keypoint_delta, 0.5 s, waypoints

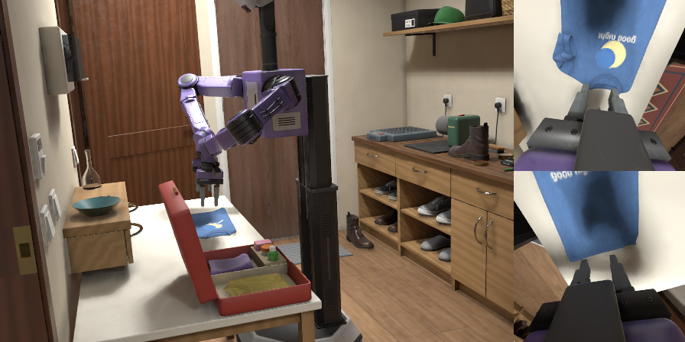R -254 500 2199, -10 99 -1, -98 -10 -18, 39. L -210 500 1950, -10 99 -2, 98 10 18, 39. Base. Camera 619, -1 20 98, 100 7 0

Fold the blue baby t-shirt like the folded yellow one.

R449486491525495501525507501 L451485492525496506524508505 B500500500
